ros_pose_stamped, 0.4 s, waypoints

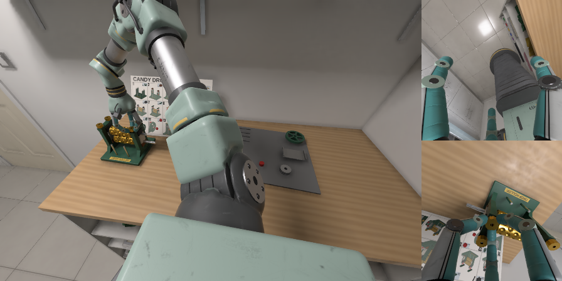R 454 -554 165, 0 1 -100, 99 -11 0, 19, tips 0 -17 146, 15 9 146, -15 9 146. L 452 11 433, 0 0 -100, 0 -100 0, 142, tips 0 82 147, 71 -41 147, -71 -41 147. Base. Head -80 42. Camera 41 -86 581, 13 -73 -67, -98 -18 0
right_pose: {position: {x: 0.4539, y: -0.5537, z: 0.1655}, orientation: {x: -0.744, y: -0.668, z: -0.002, w: 0.004}}
right_gripper: {position: 0.0187}
right_thumb: {thumb_x: 0.0000, thumb_y: -0.0168, thumb_z: 0.1460}
right_index: {index_x: 0.0155, index_y: 0.0089, index_z: 0.1463}
right_middle: {middle_x: -0.0150, middle_y: 0.0086, middle_z: 0.1459}
left_pose: {position: {x: 0.4524, y: 0.0105, z: 0.4325}, orientation: {x: -1.000, y: 0.000, z: 0.001, w: 0.001}}
left_gripper: {position: 0.1421}
left_thumb: {thumb_x: 0.0000, thumb_y: 0.0820, thumb_z: 0.1466}
left_index: {index_x: 0.0711, index_y: -0.0410, index_z: 0.1465}
left_middle: {middle_x: -0.0711, middle_y: -0.0410, middle_z: 0.1465}
base: {forward: 0.0000, left: 0.0000, turn_left: 0.000}
head: {pan: -1.394, tilt: 0.734}

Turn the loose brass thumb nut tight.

right_pose: {position: {x: 0.4540, y: -0.5533, z: 0.1666}, orientation: {x: -0.829, y: -0.559, z: -0.001, w: 0.004}}
right_gripper: {position: 0.0039}
right_thumb: {thumb_x: 0.0000, thumb_y: -0.0059, thumb_z: 0.1410}
right_index: {index_x: 0.0005, index_y: -0.0002, index_z: 0.1383}
right_middle: {middle_x: -0.0021, middle_y: 0.0026, middle_z: 0.1389}
left_pose: {position: {x: 0.4528, y: 0.0109, z: 0.4322}, orientation: {x: -1.000, y: 0.000, z: 0.000, w: 0.001}}
base: {forward: 0.0001, left: 0.0000, turn_left: 0.000}
head: {pan: -1.392, tilt: 0.734}
